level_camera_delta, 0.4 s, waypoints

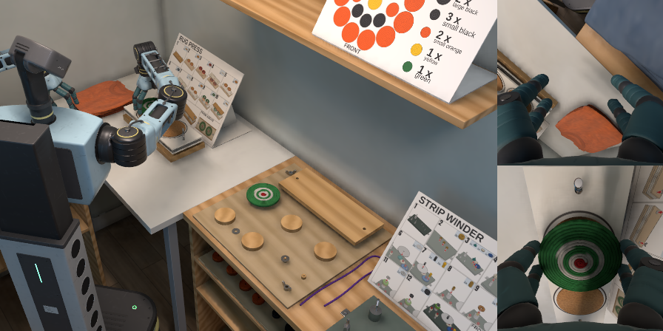R -361 1157 1813, 0 100 0, 78 0 63, 98, tips 18 -57 132, 19 57 132, -19 60 131, -19 -60 131. L -657 1098 1702, 31 95 -3, -93 31 19, 77, tips 19 47 131, 19 -47 131, -19 -47 131, -19 47 131. Base. Camera 1257, 1 63 78, 100 -1 0

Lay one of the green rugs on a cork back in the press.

R499519499500500500485t500505501i500493501m500488503r500513502 L500500500500500500499t500501500i500500500m500500500r500500500 B500500500
